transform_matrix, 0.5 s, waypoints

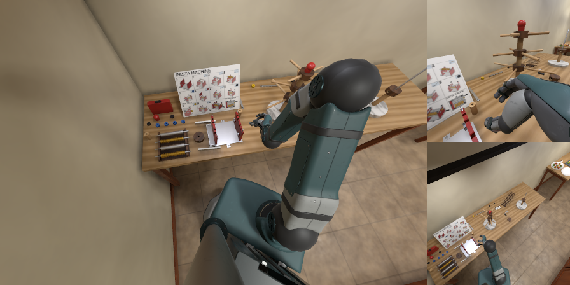R 514 203 1045, 27 64 -72, 92 -38 1, 45, tips 15 17 124, 24 77 126, 6 77 125. Base. Camera -5 201 1737, 38 19 -90, 45 -89 0
matrix: 0.269 0.924 0.272 0.514 0.668 -0.383 0.638 0.203 0.694 0.010 -0.720 1.045; gripper: 0.045; thumb: 0.015 0.017 0.124; index: 0.024 0.077 0.126; middle: 0.006 0.077 0.125
base: 0.000 0.000 0.000

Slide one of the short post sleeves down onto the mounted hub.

matrix: -0.004 1.000 0.031 0.429 0.724 -0.018 0.690 0.367 0.690 0.025 -0.723 1.035; gripper: 0.046; middle: 0.006 0.078 0.125
